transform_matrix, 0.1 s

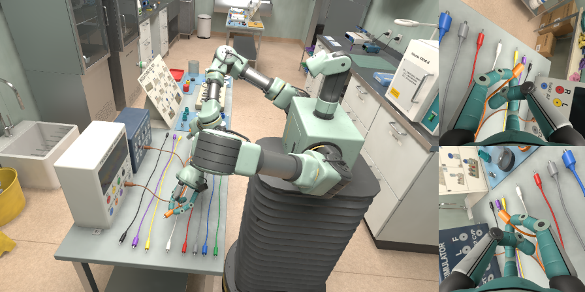R 484 -216 951, 34 -60 -72, -36 62 -69, 15, tips 0 28 103, 9 0 144, -9 1 144. L 487 232 950, 41 56 -72, 42 59 70, 15, tips 0 -29 103, 9 -2 145, -9 -2 145. Base. Camera 357 798 1614, 0 -82 -58, -100 -6 7
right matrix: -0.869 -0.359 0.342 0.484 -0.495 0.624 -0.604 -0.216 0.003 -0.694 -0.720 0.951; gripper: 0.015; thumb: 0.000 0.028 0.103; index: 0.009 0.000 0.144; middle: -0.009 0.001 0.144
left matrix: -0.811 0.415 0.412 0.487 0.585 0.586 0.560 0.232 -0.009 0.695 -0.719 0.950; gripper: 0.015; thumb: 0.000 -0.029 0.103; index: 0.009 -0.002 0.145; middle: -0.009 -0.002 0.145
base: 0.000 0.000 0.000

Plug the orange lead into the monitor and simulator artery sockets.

right matrix: -0.712 -0.514 0.478 0.503 -0.702 0.513 -0.494 -0.177 0.009 -0.688 -0.726 0.952; gripper: 0.000; thumb: 0.000 0.029 0.102; index: -0.006 0.000 0.136; middle: 0.005 0.000 0.137
left matrix: -0.646 0.546 0.534 0.505 0.763 0.469 0.444 0.224 -0.008 0.694 -0.720 0.952; gripper: 0.013; index: -0.007 -0.001 0.137; middle: 0.007 -0.001 0.137
